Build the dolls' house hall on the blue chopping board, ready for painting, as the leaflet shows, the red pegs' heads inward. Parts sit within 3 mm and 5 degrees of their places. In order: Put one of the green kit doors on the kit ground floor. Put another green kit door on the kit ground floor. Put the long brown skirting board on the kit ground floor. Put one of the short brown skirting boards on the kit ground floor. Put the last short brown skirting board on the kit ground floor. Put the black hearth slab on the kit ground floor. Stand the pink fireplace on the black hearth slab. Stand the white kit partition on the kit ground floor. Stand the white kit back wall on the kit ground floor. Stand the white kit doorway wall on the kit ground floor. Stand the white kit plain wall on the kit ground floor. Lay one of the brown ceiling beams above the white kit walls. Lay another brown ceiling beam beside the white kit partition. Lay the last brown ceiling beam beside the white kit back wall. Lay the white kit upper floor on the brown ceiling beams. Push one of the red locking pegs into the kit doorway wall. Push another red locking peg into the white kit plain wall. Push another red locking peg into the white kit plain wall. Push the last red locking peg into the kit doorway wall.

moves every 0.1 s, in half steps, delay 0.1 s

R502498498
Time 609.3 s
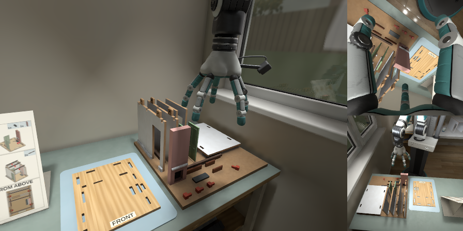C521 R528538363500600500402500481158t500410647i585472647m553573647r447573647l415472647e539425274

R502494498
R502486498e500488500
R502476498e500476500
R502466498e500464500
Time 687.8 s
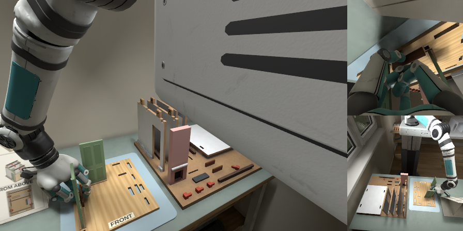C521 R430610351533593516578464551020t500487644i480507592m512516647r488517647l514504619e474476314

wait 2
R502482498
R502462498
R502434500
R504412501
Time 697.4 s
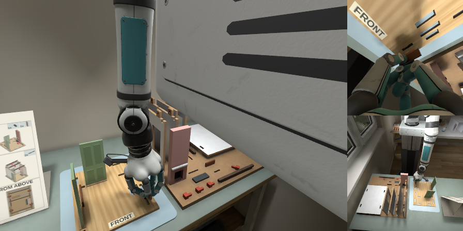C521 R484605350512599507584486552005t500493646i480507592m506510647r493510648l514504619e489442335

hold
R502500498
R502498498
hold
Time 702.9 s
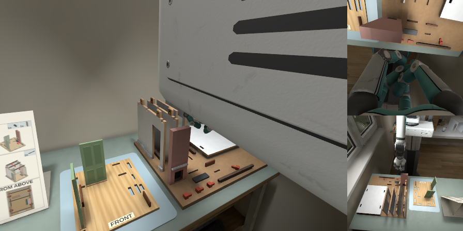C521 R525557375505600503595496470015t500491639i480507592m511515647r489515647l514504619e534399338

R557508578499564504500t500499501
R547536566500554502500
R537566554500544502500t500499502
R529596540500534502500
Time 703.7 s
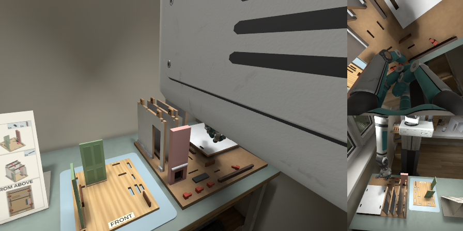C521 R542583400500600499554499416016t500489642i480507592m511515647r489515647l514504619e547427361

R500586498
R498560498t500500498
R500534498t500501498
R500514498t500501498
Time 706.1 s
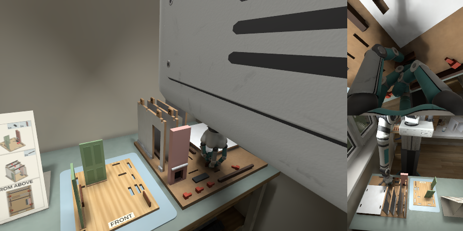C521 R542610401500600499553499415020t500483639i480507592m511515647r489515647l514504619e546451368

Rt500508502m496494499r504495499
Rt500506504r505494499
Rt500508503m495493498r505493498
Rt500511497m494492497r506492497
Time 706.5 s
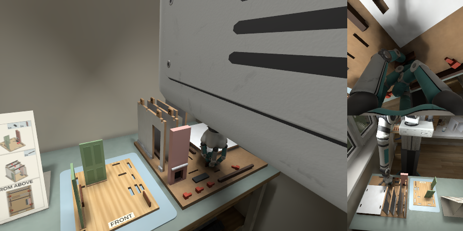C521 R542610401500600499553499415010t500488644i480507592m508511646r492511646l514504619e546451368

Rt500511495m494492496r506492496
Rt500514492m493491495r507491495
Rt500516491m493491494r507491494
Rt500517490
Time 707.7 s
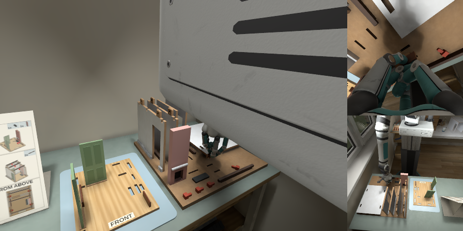C521 R542596401500600499553500415004t500494644i480507592m506510647r494510647l514504619e546440365

R489372494500480500500
R484374489500468502500
R476390485498454502500
R471408482498444502500
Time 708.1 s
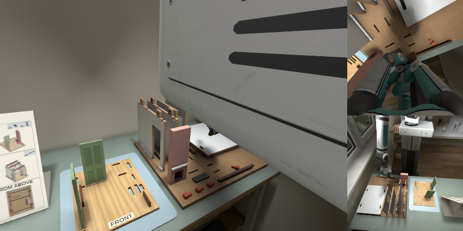C521 R539569399499600500568501427004t500494644i480507592m506510647r494511647l514504619e546417356

R463426481498432502500
R459440478500424502500
R456456475499420504500
R456468473499418504500
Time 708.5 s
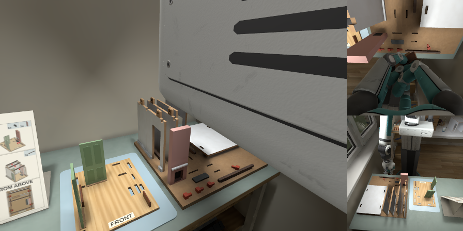C521 R530553394498600499598502478004t500494644i480507592m506510647r494510647l514504619e542402344

R458480474499418504500
R458486476501418504500
R458492476501418504500
R458494476501418504500
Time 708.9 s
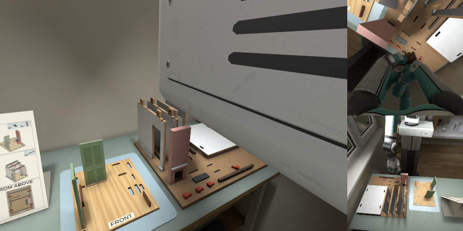C521 R521550389497600498595504532004t500494644i480507592m506510647r494510647l514504619e538400340

R457492480501418506500
R457492480501418506500
R457494480503418505500
R457494482503420505500
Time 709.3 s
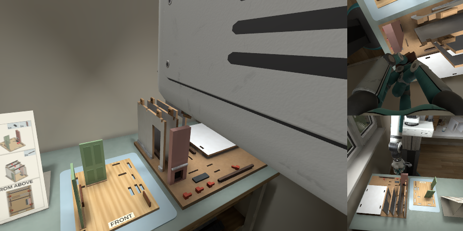C521 R511548385495600497558506581004t500494644i480507592m506510647r494511647l514504619e534399338

R456494484503420507500
R458496486503418507500
R457496488503418507500
R457496490503418507500
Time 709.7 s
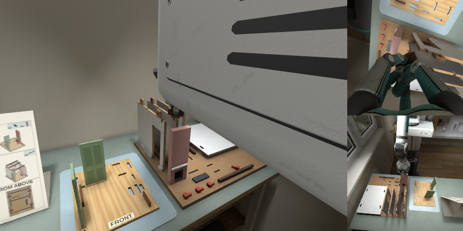C521 R500548381493600495493504600004t500494644i480507592m506511647r494511647l514504619e528399335

R457496490505418507500
R457496490505418507500
R456496494505418507500
R456496496507418507500
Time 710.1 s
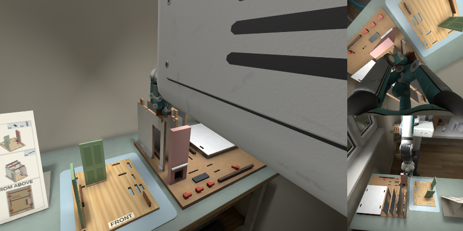C521 R491547379492600494442500581004t500494644i480507592m506510647r494510647l514504619e525399334

R458498498506418509500
R458502498506420509500
R458510498507420507500
R458520498507418507500
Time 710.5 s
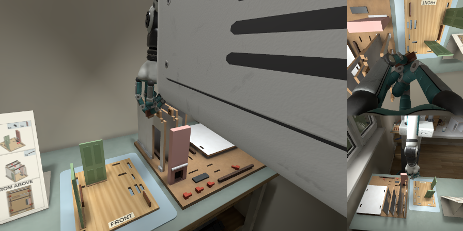C521 R480548379490599494404492526004t500494644i480507592m506510647r494510647l514504619e519402334

R460536498507422507500
R462550499507426507500
R465568500507436507500
R472584499507446507500
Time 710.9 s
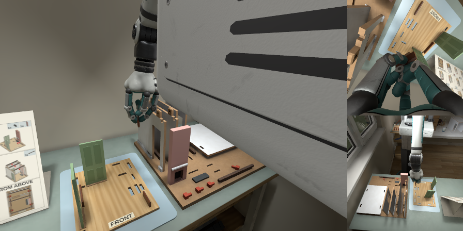C521 R471557379489599492404488476004t500494644i480507592m506511647r494511647l514504619e513409337

R480604498505458505500
R488620500503470505500
R494626499504484503500
R498622498504494503500
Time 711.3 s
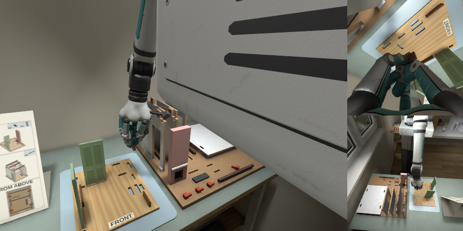C521 R467585379489599492415486449004t500494644i480507592m506511647r494511647l514504619e504433346

R503604496502498502500
R504586499
R502560500
R502538498
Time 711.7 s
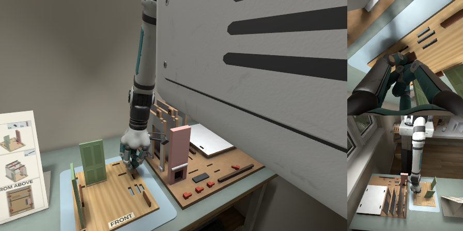C521 R467603378488599492416486448004t500494644i480507592m506510647r494510647l514504619e501447349

R502518498
hold
hold
hold
R504498501499500504500
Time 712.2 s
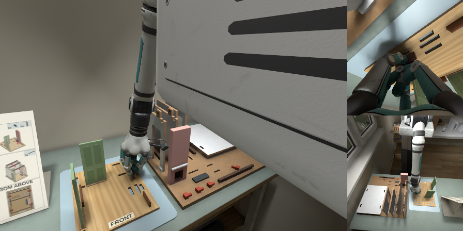C521 R467607378488599492416486448004t500494644i480507592m506510647r494510647l514504619e501452350

R504498503497500507500
R504500503497500507500
R504500503497500507500
R504498501497500506500
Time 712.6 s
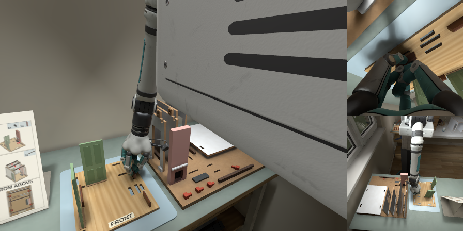C521 R467607379484598490417481448004t500494644i480507592m506511647r494511647l514504619e503453351

hold
hold
hold
R502498498
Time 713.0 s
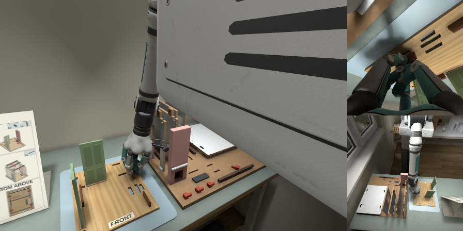C521 R467607379482598489417479449004t500494644i480507592m506511647r494511647l514504619e503453352

R502500498
hold
R502500498
R502502498
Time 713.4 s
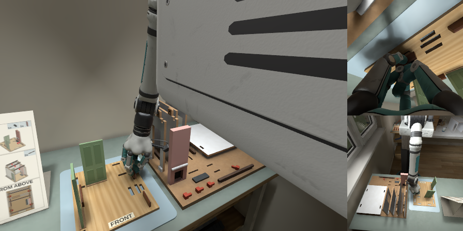C521 R467608379482598489417479449004t500494644i480507592m506510647r494511647l514504619e503453352

R502502498
R502502498
R502504498
R502504498
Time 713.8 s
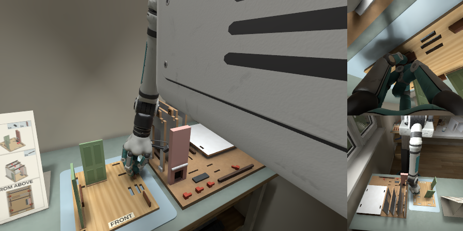C521 R467608379482598489417479449004t500494644i480507592m506510647r494511647l514504619e503454352

R502504498
R502506498
R502506498
hold
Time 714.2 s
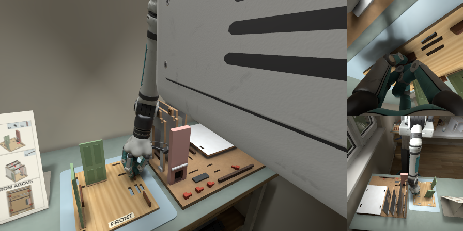C521 R467610379482598489417479449004t500494644i480507592m506511647r494511647l514504619e503455352

hold
Rt500491501m503504500r497504500
Rt500488502m505505500r496505500
Rt500488502r495505500
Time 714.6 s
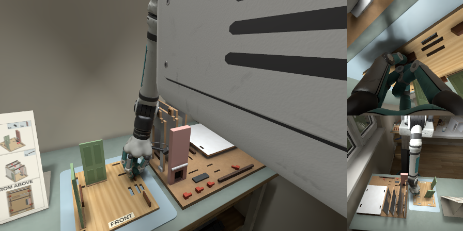C521 R467610379482598489417479449012t500488645i480507592m508513647r492513647l514504619e503456352

Rt500493500m503504500
Rt500501499m501501500r499501500
Rt500504499
Rt500504499
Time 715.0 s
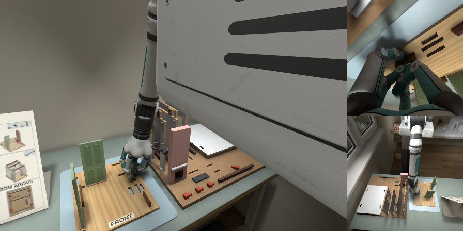C521 R467610379482598489417479449021t500483645i480507592m511516647r489516647l514504619e503456352

Rt500502500m500499500r500499500
hold
hold
R502482498
R502462498t500501500
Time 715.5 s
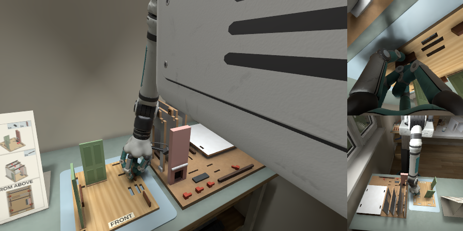C521 R467609379482598489417479449018t500486645i480507592m511515647r489515647l514504619e503455352

R502436500
R504412501
R506390501
R508376500
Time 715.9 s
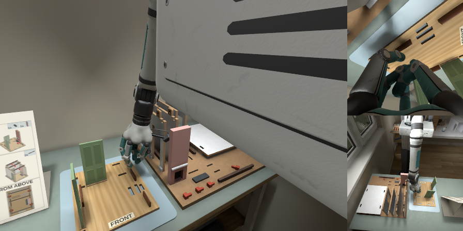C521 R467591379482598489417479449017t500487645i480507592m511515647r489515647l514504619e505438349

R514368501500502500500
R526370503498506500500
R543378508496510497500
R559388511497512495500
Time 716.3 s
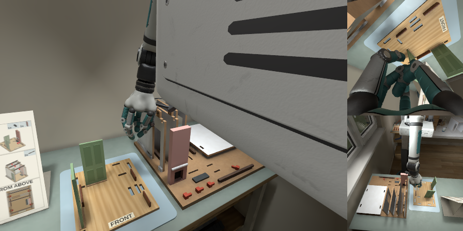C521 R471567380482598490415479451017t500487645i480507592m511515647r489515647l514504619e511420344

R577412512497516495500
R593440515497520495500
R612474521497524493500
R624498521497528493500
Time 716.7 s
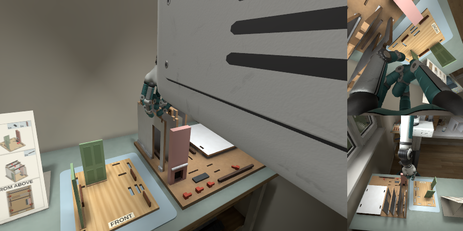C521 R488550383483598491409481463017t500487645i480507592m511515647r489515647l514504619e523404339

R629512518495534493500
R631520517496540491500
R630528512498548489500
R629530508498556487500
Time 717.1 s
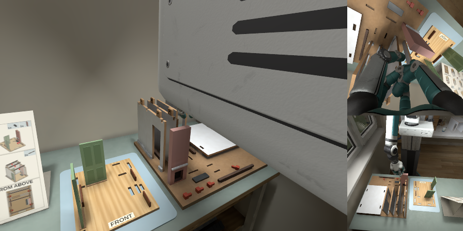C521 R519554388487599492401486496017t500487645i480507592m511515647r489515647l514504619e540403344

R626532503496566487500
R619536496497574485500
R607544492499578486500
R596550489503576486500
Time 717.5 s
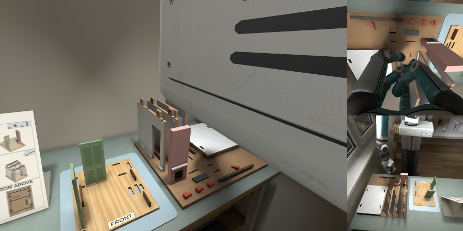C521 R543561388492600495409495540017t500487645i480507592m511515647r489515647l514504619e549405348

R584570487502570488500
R571590489502562490500
R552610492501548492500
R534618494503532494500
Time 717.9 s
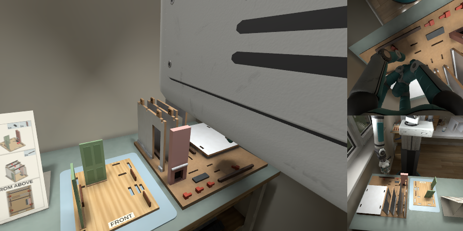C521 R560578386498600498439500579017t500487645i480507592m511515647r489515647l514504619e559416355

R518612493503516496500
R509594496502506498500
R503568496
R500544498
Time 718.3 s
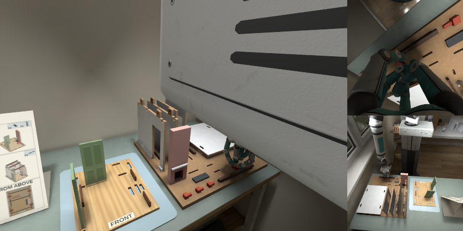C521 R564601386500600499449500586017t500487645i480507592m511515647r489515647l514504619e562437365

R498520498
R498506498
hold
hold
Rt500494500m501502500r499502500
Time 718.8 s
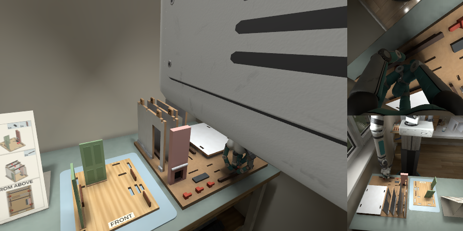C521 R563605386500600500449500586017t500487645i480507592m511515647r489515647l514504619e562443366

hold
hold
Rt500499499
hold
hold
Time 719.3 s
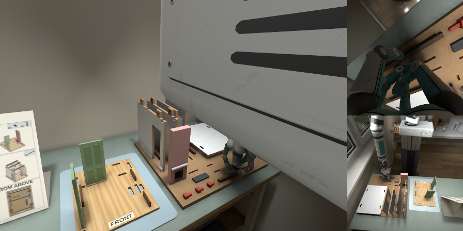C521 R563605386500600500449500586023t500482644i480507592m512516647r488517647l514504619e562443366

Rt500499500
Rt500498501
hold
Rt500499501
Rt500499501
Rt500499501
Rt500499501
R500508498t500499501
R498518498t500499501
R498522500
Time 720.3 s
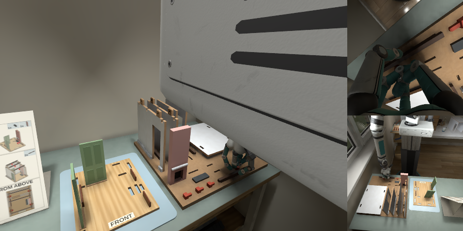C521 R563607386500600500449500586026t500478646i480507592m512517647r488517647l514504619e562444367

R498522500
R498512498
hold
R500498498
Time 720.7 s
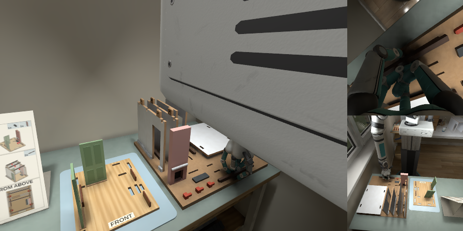C521 R563610386500600500449500586026t500478647i480507592m512517647r488517647l514504619e562447367

hold
Rt500510500m496495500r504495500
hold
Rm496495500r504495500
Rm496494498r504494498
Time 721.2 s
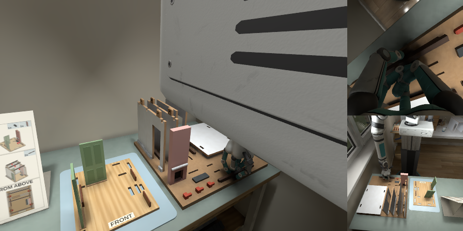C521 R563610386500600500449500586014t500486647i480507592m509513647r491513647l514504619e562448367

Rm495493497r505493497
Rt500504498m495493497r505493497
Rt500509494m496494498r505494498
Rm495494498r505494498
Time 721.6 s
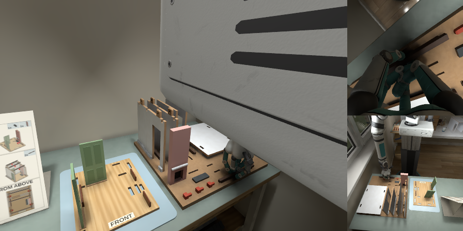C521 R563610386500600500449500586008t500486648i480507592m507508646r493509646l514504619e562448367

Rt500511494m494493497r506493497
Rt500511493m493492495r507491494
Rt500510494
hold
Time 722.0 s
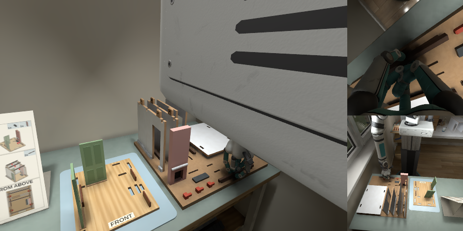C521 R563610386500600500449500586007t500487646i480507592m506508648r494508648l514504619e562447367

hold
R500498502500506500500
R497498504500514500500
R497498506500522500500
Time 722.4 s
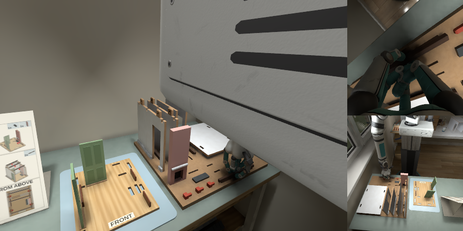C521 R563610386500600500450500587007t500487646i480507592m506508648r494508648l514504619e562447367

R497498506500524500500
R497498507500522500500
R497498506500518500500
hold
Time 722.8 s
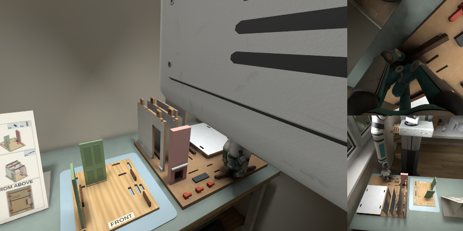C521 R562610388500600499467501594006t500487646i480507592m506508648r494508648l514504619e561448367

hold
hold
Rt500488502m504505501r496505501
hold
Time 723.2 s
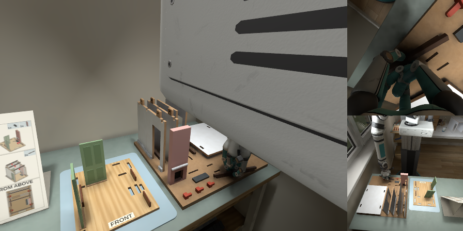C521 R562610388500600499469501595007t500486646i480507592m506508648r494508648l514504619e561448367

Rt500488501m503506500r497506500
Rt500496499m503506500r497506500
Rt500505497m504506500r496505500
Rt500510495m503504499r498503499
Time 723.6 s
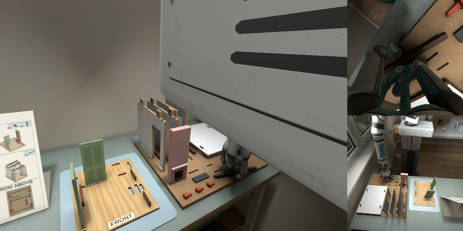C521 R562610388500600499469501595025t500476647i480507592m511515648r489515648l514504619e561448367

Rt500511495m501501499
Rt500508496
Rt500502500
Rt500496504
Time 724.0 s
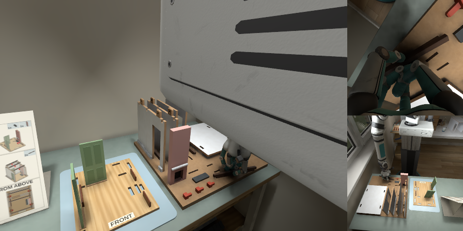C521 R562610388500600499469501595020t500487642i480507592m512517647r488516647l514504619e561448367

Rt500497503
Rt500503497
R500496498t500502498
R500484498t500501498
